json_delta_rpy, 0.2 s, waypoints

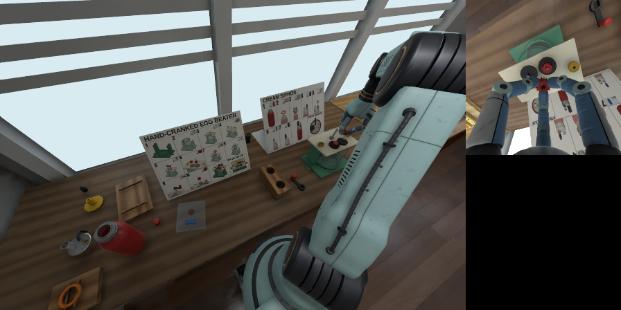R 297 -476 223, -1 -1 -100, 82 57 -1, 16, tips 0 -17 146, 14 8 145, -13 8 145. Base. Head -25 50. Camera 38 178 666, 58 -27 -76, -42 -91 0

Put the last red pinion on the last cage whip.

{"arm": {"position": {"x": -5.0, "y": -34.1, "z": -17.0}, "rotation": {"roll": 0.2, "pitch": 0.5, "yaw": -5.5}, "grip": 0.01, "thumb": {"thumb_x": 0.0, "thumb_y": 5.7, "thumb_z": -3.1}, "index": {"index_x": -7.2, "index_y": -4.6, "index_z": -3.2}, "middle": {"middle_x": 6.4, "middle_y": -3.8, "middle_z": -3.4}}, "base": {"forward": 0.0, "left": -0.1, "turn_left": 0.0}, "head": {"pan": 0.1, "tilt": 0.1}}
